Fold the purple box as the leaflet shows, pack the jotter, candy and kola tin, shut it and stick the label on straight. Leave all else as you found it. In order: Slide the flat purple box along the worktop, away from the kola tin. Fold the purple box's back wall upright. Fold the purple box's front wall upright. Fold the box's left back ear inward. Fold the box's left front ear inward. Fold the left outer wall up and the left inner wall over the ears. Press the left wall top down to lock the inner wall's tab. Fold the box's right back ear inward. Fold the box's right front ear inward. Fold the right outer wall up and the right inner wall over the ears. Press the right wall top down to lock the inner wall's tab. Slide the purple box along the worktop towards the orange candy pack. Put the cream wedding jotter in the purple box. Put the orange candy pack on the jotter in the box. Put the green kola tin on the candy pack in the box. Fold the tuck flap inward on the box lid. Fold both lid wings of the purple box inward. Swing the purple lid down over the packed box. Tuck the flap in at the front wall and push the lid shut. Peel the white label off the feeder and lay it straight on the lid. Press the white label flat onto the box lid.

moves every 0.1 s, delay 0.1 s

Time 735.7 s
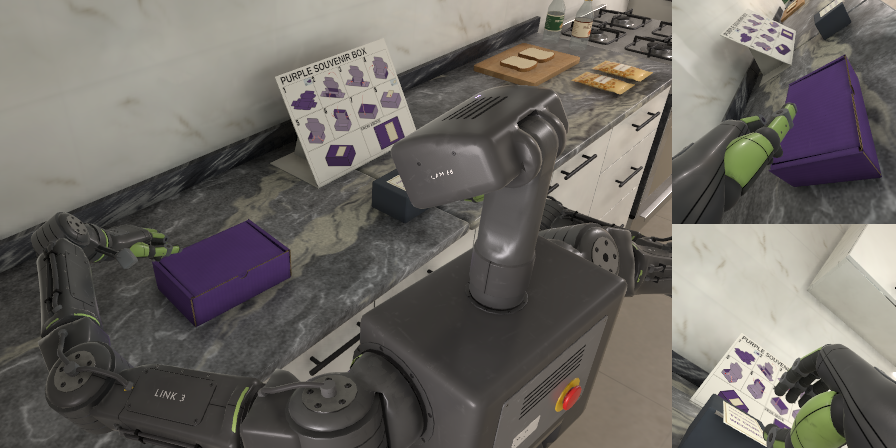C534 R566678551436547561467412533030t515524624i521569626m504570625r487570622l472572609e647665454 L412682473508598518460520411000t565404580i523420605m504416611r487422606l468432591e426647376

hold
L500499499
hold
R499499497
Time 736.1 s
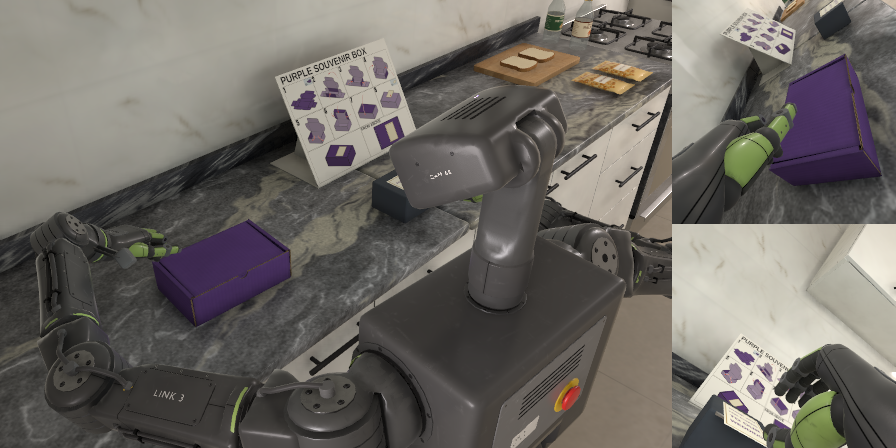C534 R566678551436547561467412533030t515524624i521569626m504570625r487570622l472572609e647665454 L412682473508598518460520410000t565404580i523420605m504416611r487422606l468432591e426647377

hold
hold
hold
Li500497502
Lt498498498i500482508m500490505r500496502l500499500
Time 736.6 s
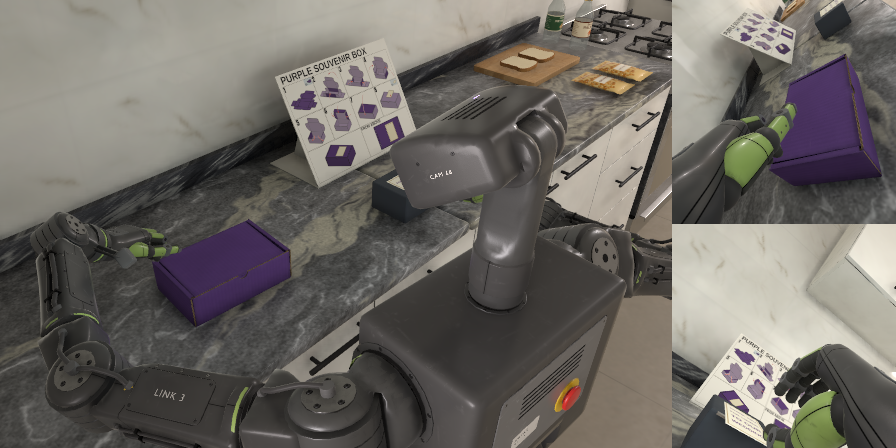C534 R566678551437547561467412533030t515524624i521569626m504570625r487570622l472572609e647665454 L412682473508598518460520410000t565404580i523420605m504416611r487422606l468432591e426647377

Lt495495497i501463508m500468509r499479508l499491505
Lt495495497i503450496m500447501r498457506l496472508
Lt495495496i503461489m500449490r496445493l493455499
Lt494496497i502478487m500468485r497457484l493458489
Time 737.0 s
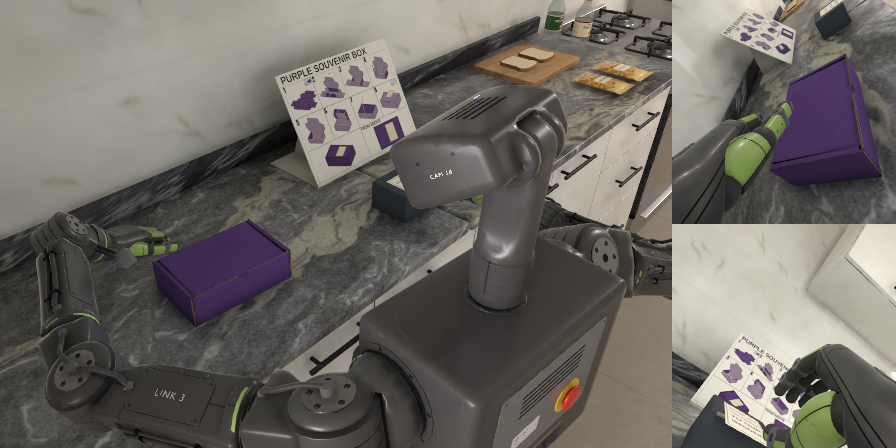C534 R566678551437547561467412533030t515524624i521569626m504570625r487570622l472572609e647665454 L412682473508598518460520410003t561400577i525382613m504383621r486399615l467420597e426647377

Lt496497498i501491492m500487490l496476488
Li500494494m500492492r499492492l499491492
Li500496496m500495495r500497497l500497497
R500506500502500502500
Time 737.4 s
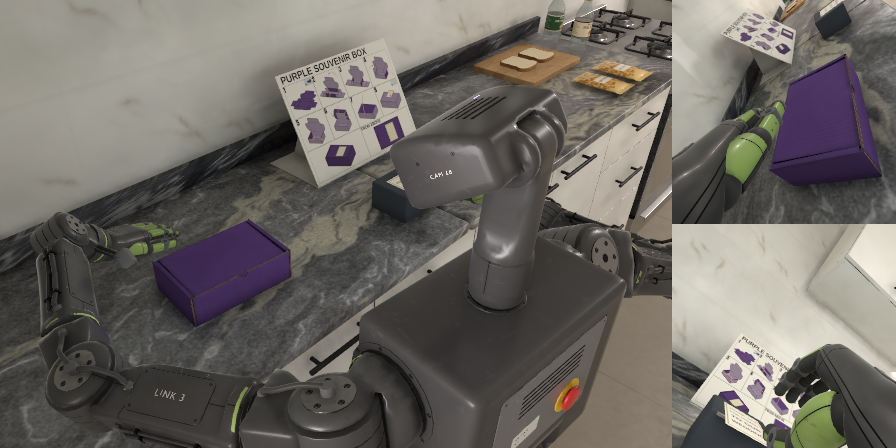C534 R566678551437547561467412533030t515524624i521569626m504570625r487570622l472572609e647665454 L412682473508598518460520410027t556396574i527359599m504350605r482357599l460379587e426647377

R500520503506500505500
R498527507507500507500 Lt501500500
R494526509506500506500
R489518510504500504500
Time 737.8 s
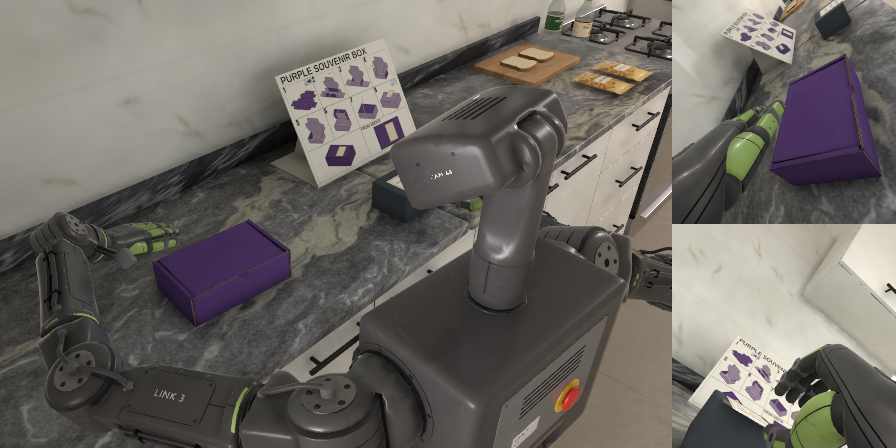C534 R565686553434539564472408528030t515524624i521569626m504570625r487570622l472572609e643672455 L412682473508598518460520410029t556396574i527357597m504347602r482355597l460377585e426647377

R486509512
R485502512501500500500 Lt498500500
R487499511
R491498508 Lt499500500
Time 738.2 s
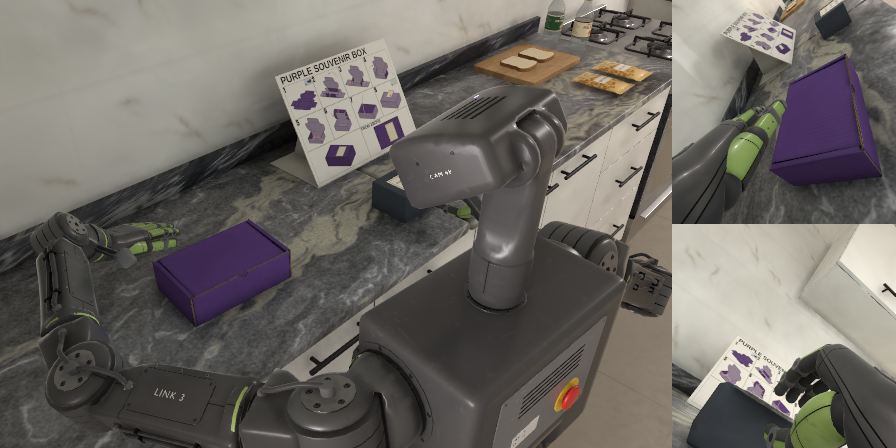C534 R560691559432534565476406524030t515524624i521569626m504570625r487570622l472572609e635678460 L412682473508598518460520410030t557397574i527357597m504347602r482355597l460377585e426647377

R496498503
hold
Lt498499500
Lt499500500
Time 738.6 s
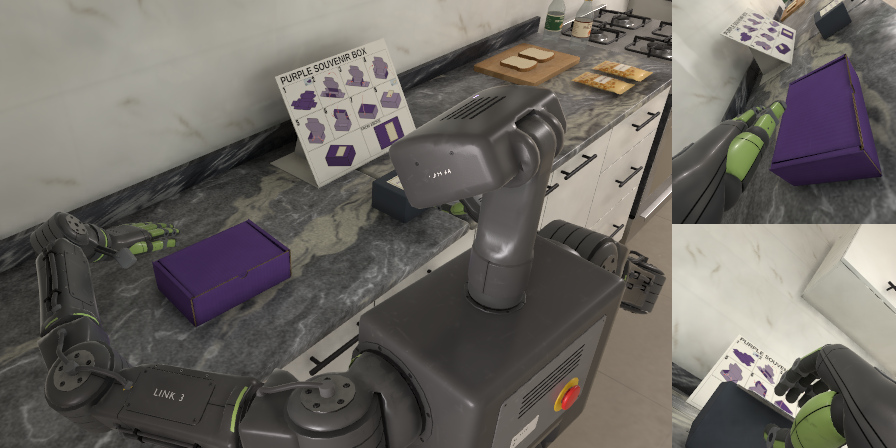C534 R558691561433534565475406524030t515524624i521569626m504570625r487570622l472572609e632679462 L412682473508598518460520410030t556397574i527357597m504347602r482355597l460377585e426647377

Lt501500500
Rt500505500i500493500m500495500r500495500l500495500
Lt501500500
Rt500505500i500493500m500495500r500494500l500495500 Lt499500500
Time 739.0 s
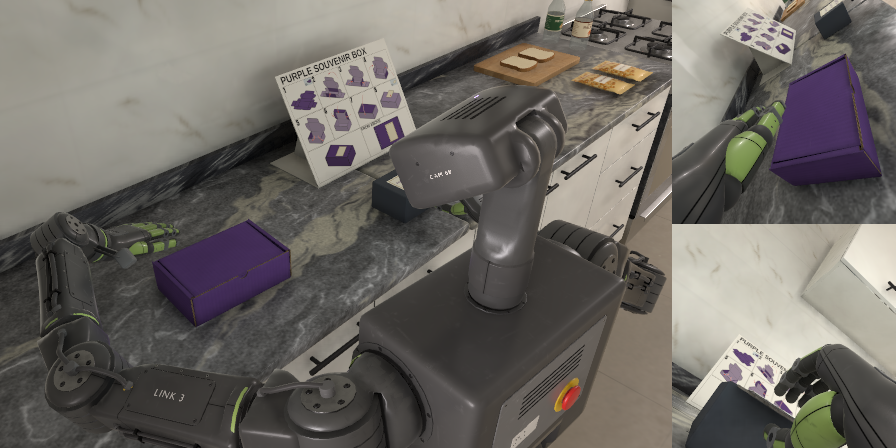C534 R558691561433534565475406524028t515525624i521568626m504569625r487569622l472571609e632679462 L412682473508598518460520410030t557396574i527357597m504347602r482355597l460377585e426647377

Rt500505500i500493500m500495500r500494500l500494500
Rt500504500i500493500m500495500r500494500l500494500
Rt500504500i500493499m500495500r500494500l500494500
Rt500505500i500493499m500495500r500494500l501494500
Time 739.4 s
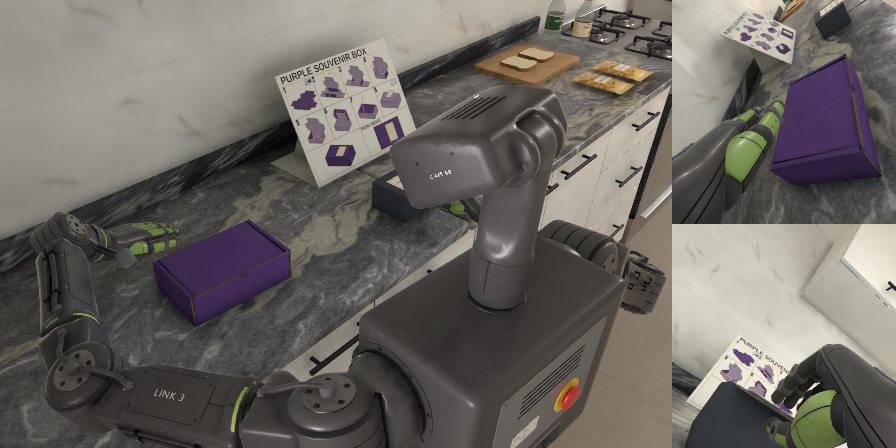C534 R558691561433534565476406524013t515532624i521558626m504562625r487561622l472563610e632679462 L412682473508598518460520410029t556396574i527357597m504347602r482355597l460377585e426647377

Rt500505500i500498499m500495500r500494500l501494500
Rt500505500m500495500r500494500l500494500
Rt500505500m500495500l500495500
Rt500505500i500499500m500499500r500499499
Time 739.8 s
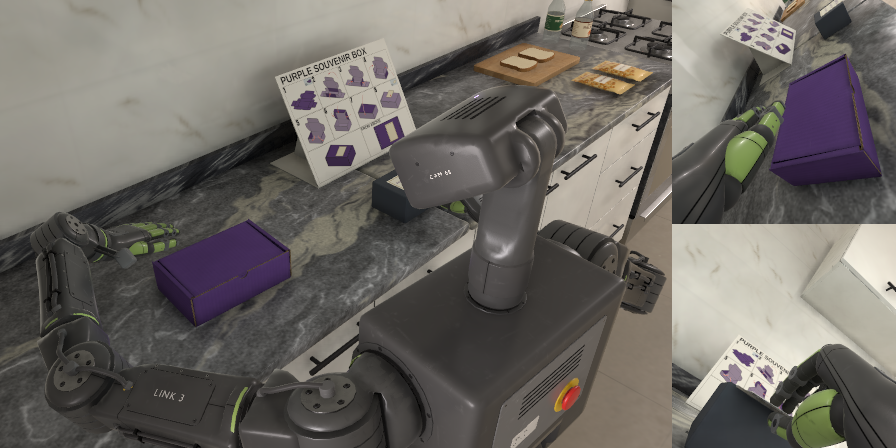C534 R558691561433534565476406524003t515537625i521555626m504556626r487554622l473556610e632679462 L412682473508598518460520410030t556396574i527357597m504347602r482355597l460377585e426647377

Rt500503500m500499499r501498499l500497500
Rt501508497i500496499m500497498r501497499
Rt502518492i499490496m500493497r501496499
Rt503527486i499484493m501490495r501495498
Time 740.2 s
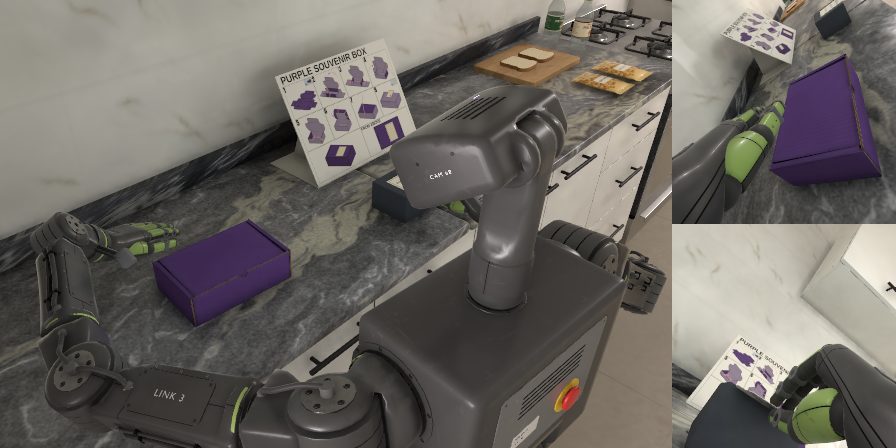C534 R558691561433534565476406524000t515540625i521555626m504555626r487554622l472552610e632679462 L412682473508598518460520410030t556396574i527357597m504347602r482355597l460377585e426647377

Rt503525487r501494497
Rt503525487m501490495l500499500
Ri497485493r500495498
Rr500496498
hold
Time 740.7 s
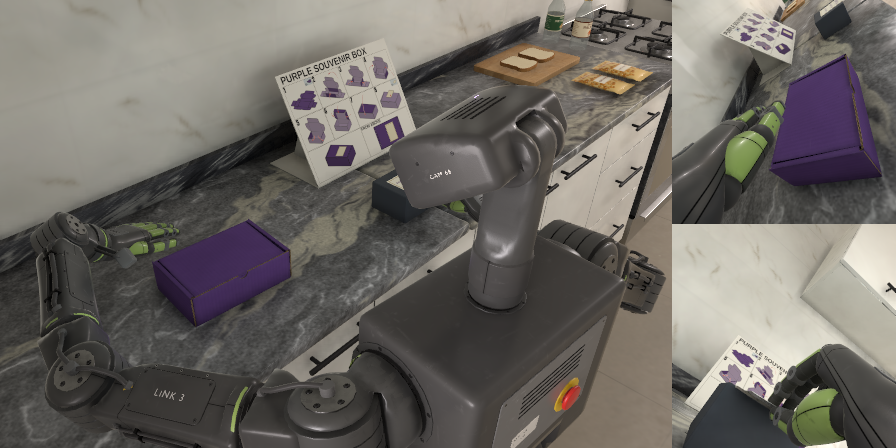C534 R558690561433534566476406523000t516543623i523553625m505554625r488552622l472551610e632679463 L412682473508598518460520410030t556396574i527357597m504347602r482355597l460377585e426647377

hold
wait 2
Re502492505
Re505485509
Re505483511
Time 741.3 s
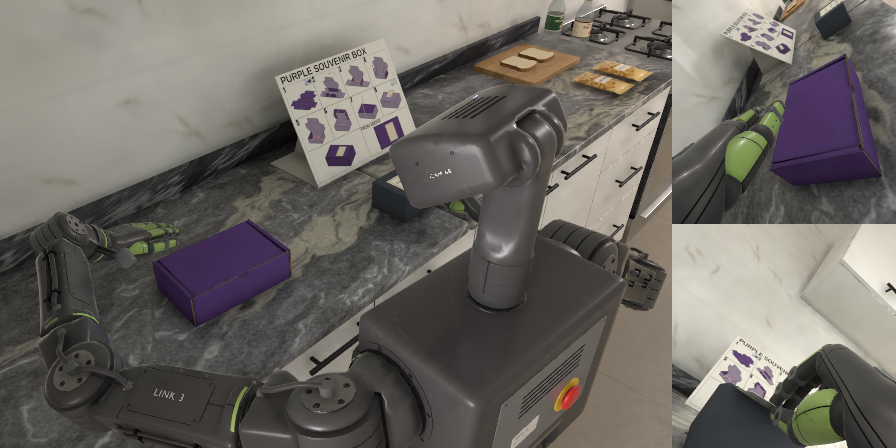C534 R557690561432534566476406523000t515543623i522553625m504554625r487553622l472550610e633677463 L412682473508598518460520410030t556396574i527357597m504347602r482355597l460377585e426647377

Re505483511
Re504482511
Re503482511
R501501498e501482512
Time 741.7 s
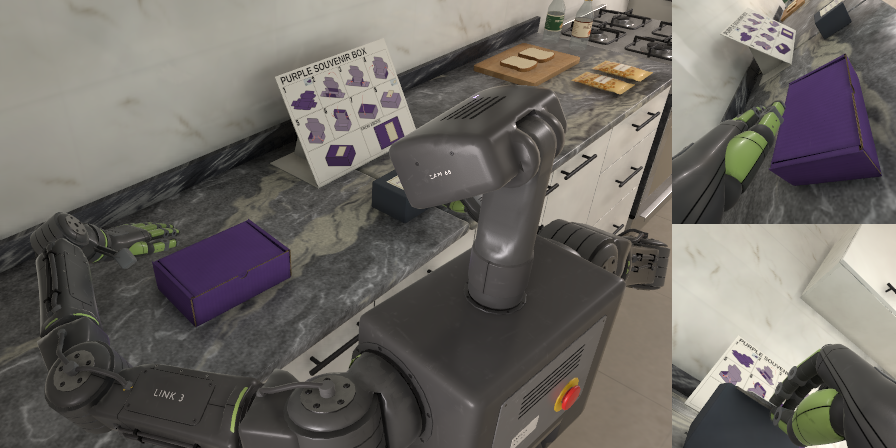C534 R557690561432533566476406523000t515543623i522553625m504554625r487553622l472550610e635670468 L412682473508598518460520410030t556396574i527357597m504347602r482355597l460377585e426647377

Re500483511
R501499498e500484510
R501493499e502485507
R500486499
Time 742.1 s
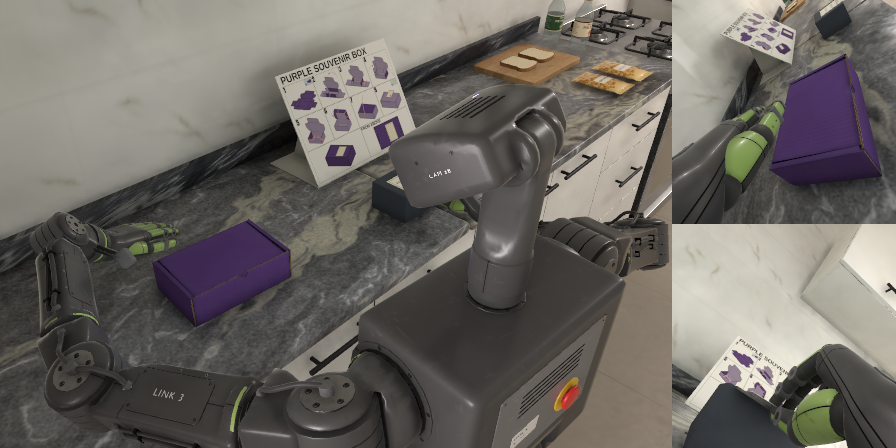C534 R557690561432534565476406523000t516543623i522553625m504554625r487553622l472550610e635663472 L411682473508598518460520410030t556396574i527357597m504347602r482355597l460377585e426646377

R500478500
R499474500500500501500
R498469501501500502500
R496466501502500502500t503523489i498484493m500491496
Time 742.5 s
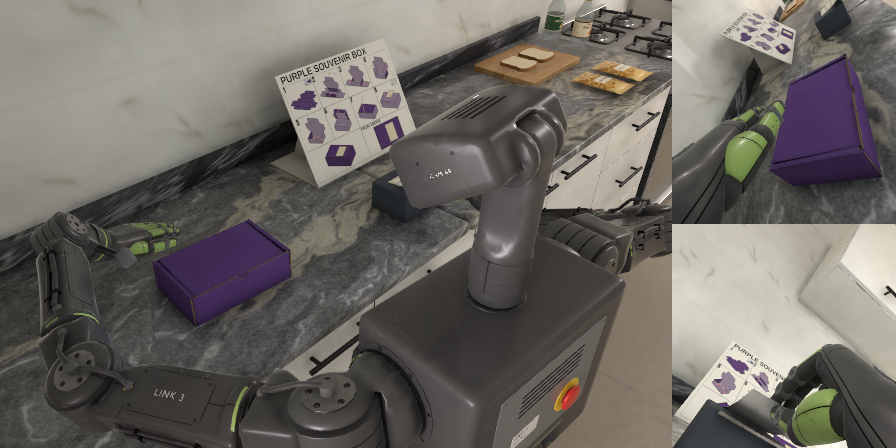C534 R557682562432533565476406524000t516544623i522553625m504553625r488549620l472550610e637656473 L412682473508598518460520410030t556396574i527357597m504347602r482355597l460377585e426647377

R494461502503500502500
R491460500503500502500
R483464494502500502500
R474473487501501502500
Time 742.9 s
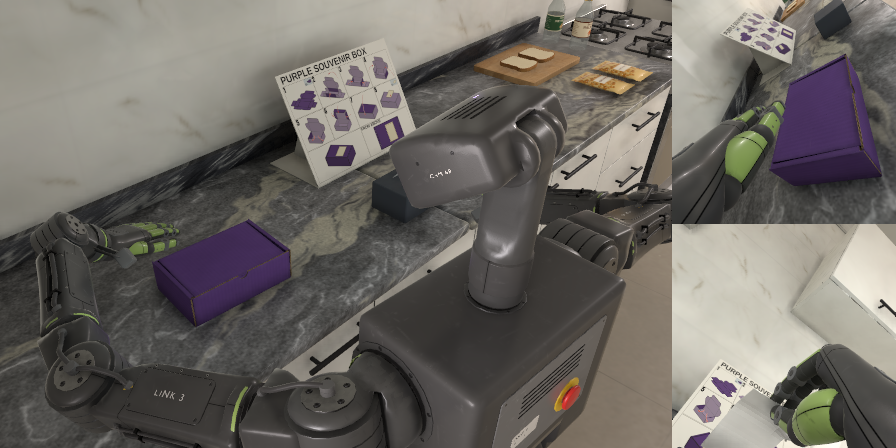C534 R554666563431529567479404520000t516544623i523553625m504553625r488549620l472550610e639650474 L412682473508598518460520410030t556396574i527357597m504347602r482355597l460377585e426647377

R465485479501501501500
R458494473e490530499
R455498470501501500500e484537499
R454499470e479541498
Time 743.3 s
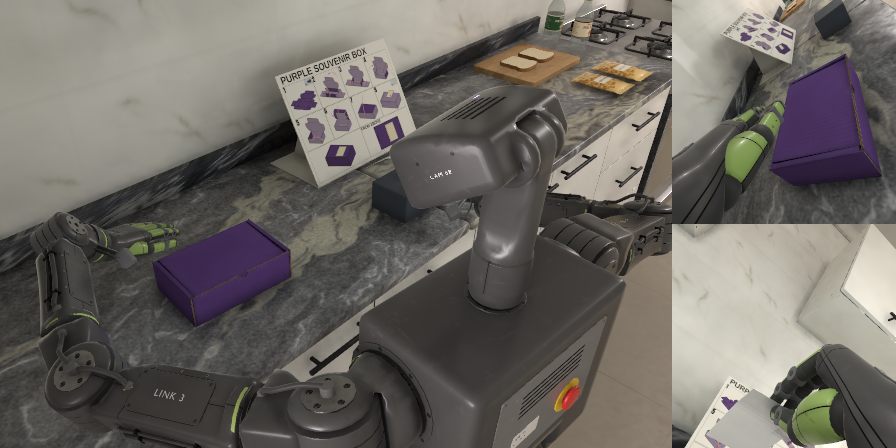C534 R538661554432528568480404520000t516544623i523553625m504553625r488549620l472550610e637656474 L412682473508598518460520410030t556396574i527357597m504347602r482355597l460377585e426647377

R454499469501501500500e475539499
R454500469e471534502
R455499470500501500500i497483491
R455499470
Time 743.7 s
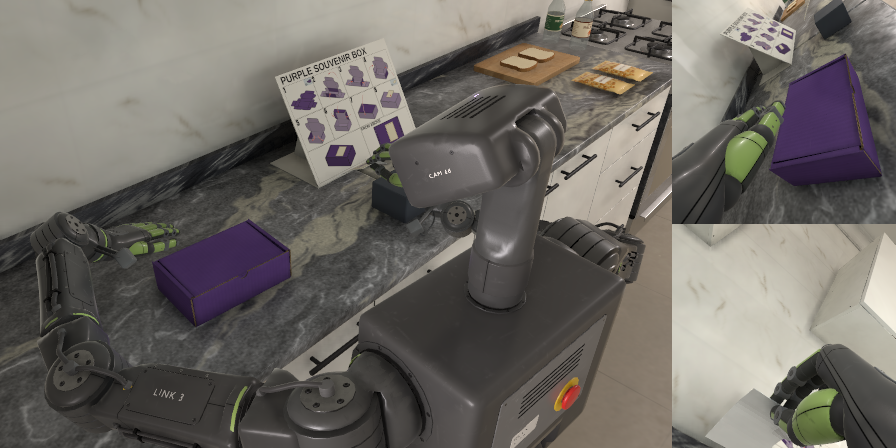C534 R518661542433527569481404520000t516544623i523553625m504553625r488549620l472550610e627672474 L412682473508598518460520410030t556396574i527357597m504347602r482355597l460377585e426646377

R455499470501501500500
R455500470
R455499470501501500500
R455499470
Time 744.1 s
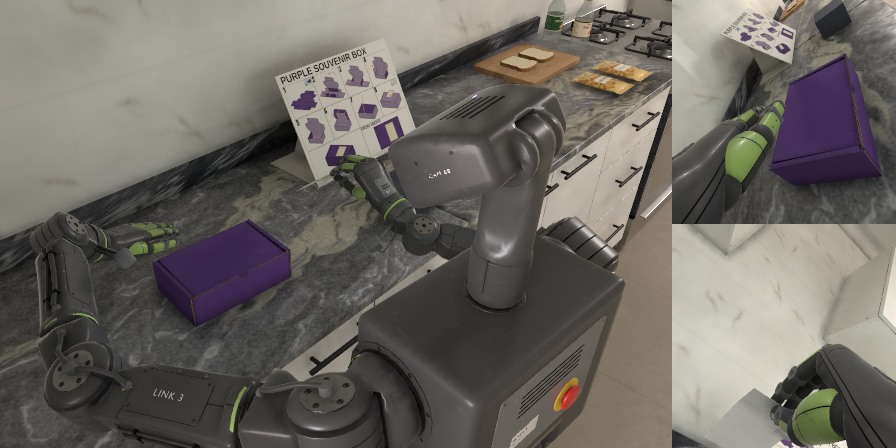C534 R499661530434527570482404520000t515544623i522553625m504553625r488549620l472550610e611682476 L411682473508598518460520410030t556396574i527357597m504347602r482355597l460377585e426646377

R455499470500501500500
R455500470500501500500
R456500471
R456500471501501500500
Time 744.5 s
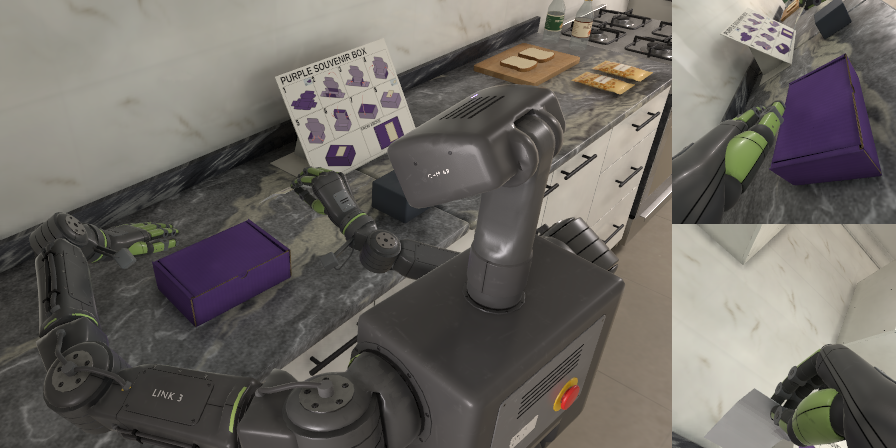C534 R479662518435526571482404520000t515544623i522553625m504553625r488549620l472550610e592690474 L411682473508598518460520410030t556396574i527357597m504347602r482355597l460377585e426646376

R456499471
R455499470500501500500t503522490i498483492m501490495
R456499471
R459499473500501500500e457497489
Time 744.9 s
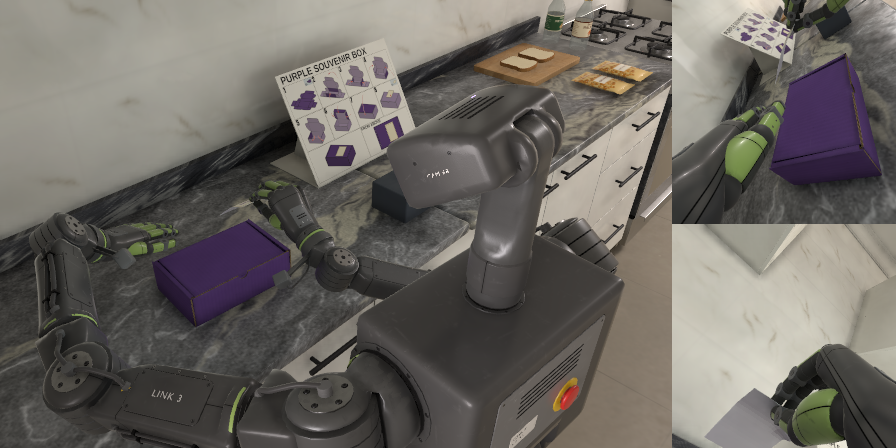C534 R459662506436526573483403520000t515544623i520553625m504553625r488549620l472550610e571695469 L411682473508598518460520410030t556396574i527357597m504347602r482355597l460377585e426646376

R476499483e473495496
R493499494
hold
hold
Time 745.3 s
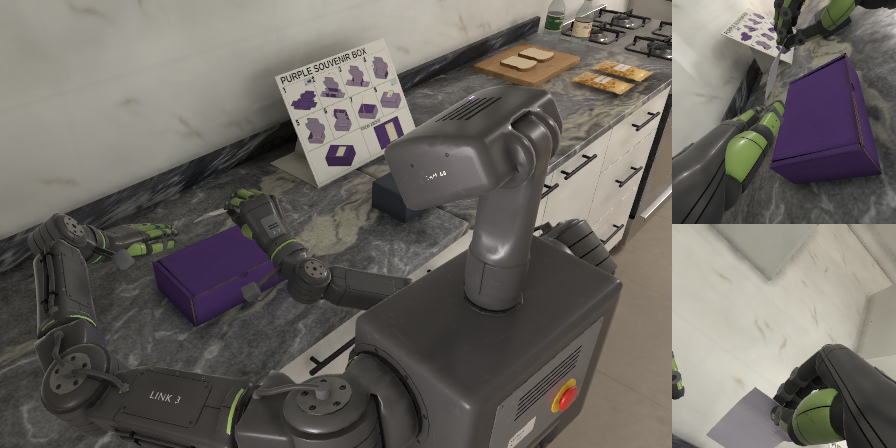C534 R450662500437526573483404520000t515544623i519553625m504553625r488549620l472550610e559694466 L411682473508598518460520410030t556396574i527357597m504347602r482355597l460377585e426647376

hold
hold
hold
R502499501
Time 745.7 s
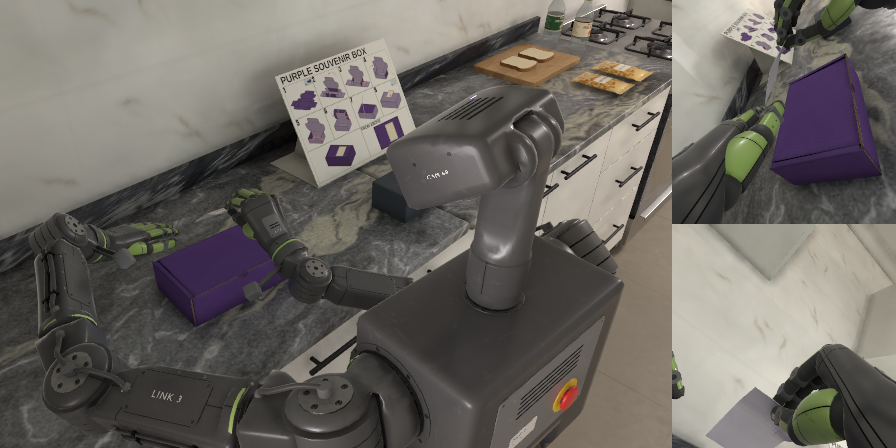C534 R450662500437526573483404520000t515544623i519553625m504553625r488549620l472550610e559694466 L411682473508598518460520410030t556396574i527357597m504347602r482355597l460377585e426647376

R503499501
hold
R502499500
hold
R502504499501499500500
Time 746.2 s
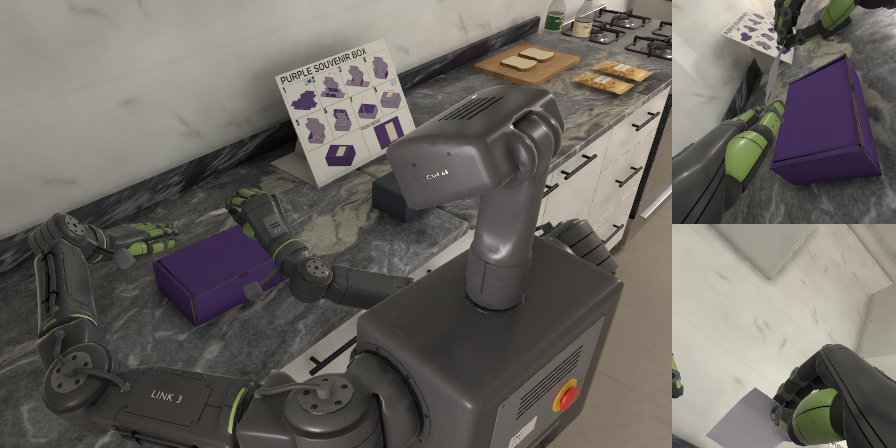C534 R450662500437526573483404520000t515544623i519553625m504553625r488549620l472550610e559694466 L411682473508598518460520410030t556396574i527357597m504347602r482355597l460377585e426647376

R503512498502498499500
R504518498503498497500
R504520497503498497500
R504518497502498498500
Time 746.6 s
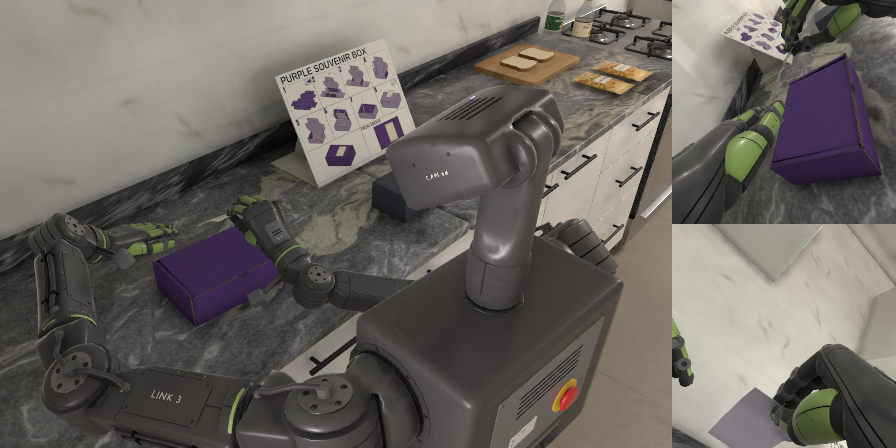C534 R451667500436526572480403517000t515544623i519553625m504553625r488549620l472550610e562695466 L411682473508598518460520410030t556396574i527357597m504347602r482355597l460377585e426647376

R503515498
R502512499500499499500t502521490m501492496 L507502503
R501510499 L517508510e503503506
R502509499500500500500 L525512516e505505509
